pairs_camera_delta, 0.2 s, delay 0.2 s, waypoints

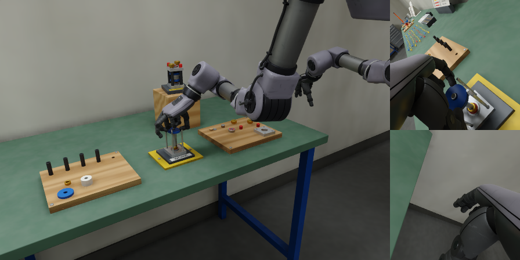R 489 -139 1348, 22 85 48, -17 -45 88, 96, tips 15 -12 123, 26 105 124, 5 106 125, -16 106 122, -40 102 103. L -72 8 1047, 1 92 39, 96 -12 26, 23, tips 15 -21 109, 23 -73 109, 5 -45 63, -16 -99 112, -28 -40 51. Base. Camera 1365, -3 -92 -40

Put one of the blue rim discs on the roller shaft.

R: rotation rx=-0.3 ry=-0.4 rz=-0.2 | L: position x=+0 y=+27 z=+11 rotation rx=-0.4 ry=+0.5 rz=+0.1 grip=-15 thumb thumb_x=+3 thumb_y=-12 thumb_z=-4 index index_x=-1 index_y=+11 index_z=-4 middle middle_x=+0 middle_y=+0 middle_z=+0 ring ring_x=+0 ring_y=+1 ring_z=+0 little little_x=+0 little_y=+0 little_z=+0 | base forward=+0 left=+0 turn_left=+0.0
